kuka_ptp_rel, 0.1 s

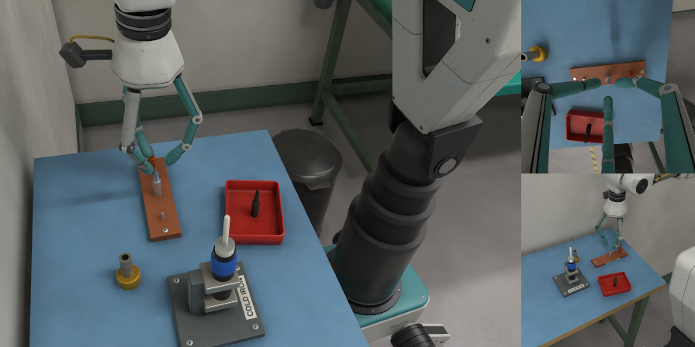R joints 102 35 -89 129 95 -91 -135, 464 -36 88, 0 0 -100, -64 -77 0, 25, tips 0 -19 199, 16 9 199, -16 9 199. Torso joints 257. Camera 543 452 565, -32 -63 -71, -93 36 10

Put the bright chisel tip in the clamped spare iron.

PTP_REL {A1 -0.87, A2 0.00, A3 -0.82, A4 0.07, A5 -1.38, A6 0.56, A7 0.04}
GRIP(17.0)
